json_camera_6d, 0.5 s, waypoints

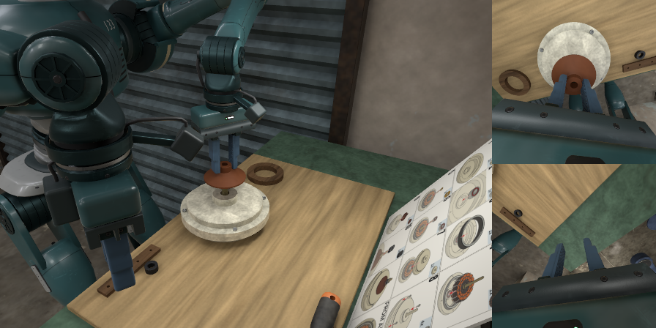R -136 106 378, -1 87 49, 50 43 -76, 34. L -42 0 699, -1 87 50, -87 23 -43, 27. Base. Camera 1318, 0 -87 -49
{"right": {"position": [-0.136, 0.106, 0.378], "rotation": [0.868, -0.234, 0.437, 0.496, 0.428, -0.756], "gripper": 0.034}, "left": {"position": [-0.042, 0.000, 0.699], "rotation": [0.490, 0.439, -0.753, -0.872, 0.233, -0.431], "gripper": 0.027}, "base": [0.000, 0.000, 0.000]}

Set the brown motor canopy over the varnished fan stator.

{"right": {"position": [-0.136, 0.106, 0.379], "rotation": [0.868, -0.234, 0.437, 0.496, 0.428, -0.756], "gripper": 0.034}, "left": {"position": [-0.042, 0.018, 0.709], "rotation": [0.489, 0.438, -0.754, -0.872, 0.233, -0.430], "gripper": 0.000}, "base": [0.000, 0.000, 0.000]}
